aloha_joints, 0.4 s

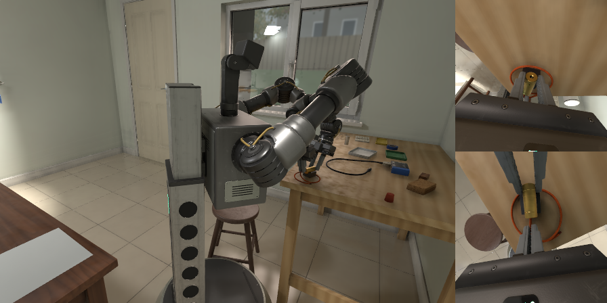R joints 127 -8 -112 116 -53 4 9, 424 54 44, 27 13 -95, 42 -91 0, 4. L joints 116 6 -124 83 -60 52 5, 505 78 39, -37 -12 -92, 30 -95 0, 25. Torso joints 522. Base. Camera -201 -798 459, 28 90 -32, 96 -29 3
[2.026, 0.108, -2.169, 1.447, -1.043, 0.915, 0.087, 0.22, 2.217, -0.137, -1.946, 2.028, -0.927, 0.078, 0.163, 0.03, 0.522, 0.000, 0.000, 0.000]

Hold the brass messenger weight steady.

[2.026, 0.108, -2.169, 1.447, -1.043, 0.914, 0.087, 0.00, 2.200, -0.162, -1.956, 1.943, -0.958, 0.152, 0.229, 0.00, 0.522, 0.000, 0.000, 0.000]
